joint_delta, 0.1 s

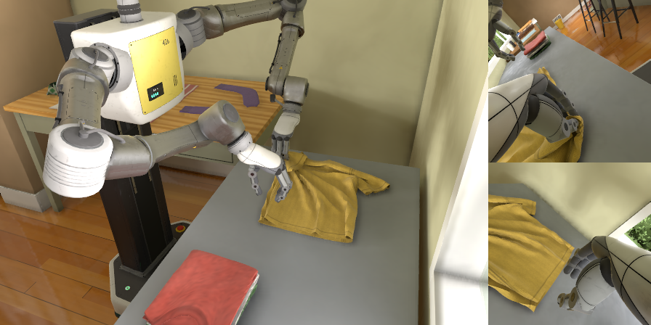R joints 63 65 -84 136 30 -70 87, 551 -166 123, 1 0 -100, 98 18 1, 36, tips 14 24 134, 25 76 136, 7 77 136, -11 78 131. L joints 85 65 -118 130 74 -14 -10, 461 154 36, 0 0 -100, 0 100 0, 0, tips 18 -44 132, 24 -61 134, 6 -61 134, -11 -58 132. Torso joints 698. Base. Camera 861 -892 700, -39 75 -53, 90 43 -5

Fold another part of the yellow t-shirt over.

R500497500499501495504501t500499500i500500500m500500500r500499500 L500500500500500500500499t500492497i499505498m500502499r500500500 B500500500
